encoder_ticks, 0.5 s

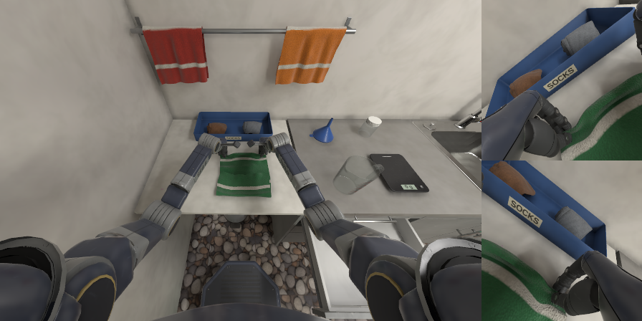R joints 7 40 -31 56 12 -54 19, 661 -109 297, 3 8 -100, 100 5 3, 0, tips 16 37 125, 21 53 126, 9 50 127, -12 47 121, -28 49 109. L joints 4 40 -31 57 9 -54 22, 656 86 296, 3 -7 -100, -100 5 -3, 1, tips 15 -36 125, 22 -52 126, 4 -52 126, -13 -47 122, -28 -49 109. Torso joints 711. Base. Head 0 52. Camera 109 0 943, 62 0 -79, 0 -100 0
2132,2506,1698,2689,2183,1435,2262,0,16,37,125,21,53,126,9,50,127,-12,47,121,-28,49,109,2097,2503,1701,2692,2153,1429,2303,1,15,-36,125,22,-52,126,4,-52,126,-13,-47,122,-28,-49,109,711,0,0,2048,2048,2639

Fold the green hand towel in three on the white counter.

2144,2485,1697,2752,2164,1415,2267,0,19,73,108,19,34,117,5,38,121,-12,47,121,-28,49,109,2109,2479,1699,2757,2132,1411,2309,0,19,-70,109,19,-31,116,5,-42,121,-13,-47,122,-28,-49,109,711,0,0,2048,2049,2638
